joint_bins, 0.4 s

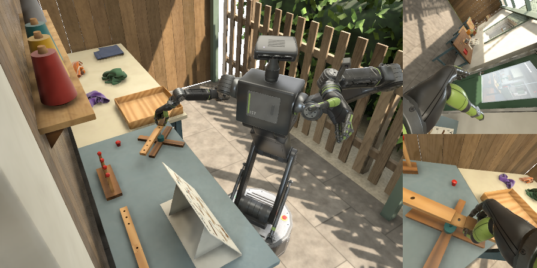R joints -49 24 65 125 36 -72 53, 160 -601 112, 23 5 -97, 24 -97 1, 14, tips 15 30 124, 15 74 125, 6 45 63, -10 42 56, -22 42 51. L joints 5 129 30 117 -112 63 1, 485 333 649, 97 -26 -2, -24 -91 32, 96, tips 15 12 123, 21 -106 124, 4 -106 125, -13 -107 122, -28 -104 102. Torso joints 455. Base. Camera 1276 405 1151, -67 -43 -60, -53 85 -2

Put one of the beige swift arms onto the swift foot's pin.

132 122 123 131 125 137 128 0 129 127 129 128 128 128 128 128 128 128 129 128 128 128 128 128 128 128 128 128 128 128 255 128 128 128 128 128 128 128 128 128 128 128 128 128 128 128 128 128 128 128
